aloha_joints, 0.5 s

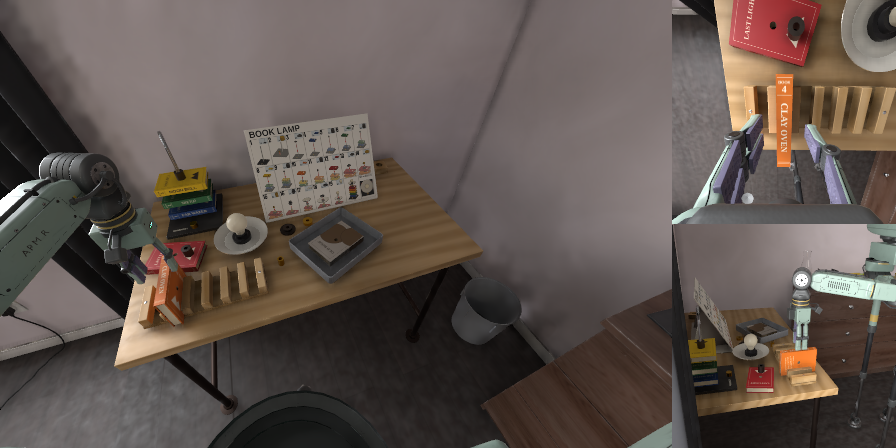R joints -75 96 83 96 -96 -96 -22, 700 235 144, 0 0 -100, 0 -100 0, 53. Torso joints 609. Base. Head -20 44. Camera 233 -28 622, 68 -24 -70, -33 -94 0
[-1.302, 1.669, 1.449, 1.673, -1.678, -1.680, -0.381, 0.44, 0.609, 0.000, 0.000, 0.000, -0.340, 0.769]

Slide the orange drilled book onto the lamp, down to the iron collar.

[-1.315, 1.634, 1.510, 1.703, -1.639, -1.622, -0.389, 0.27, 0.605, 0.000, 0.000, 0.000, -0.340, 0.768]
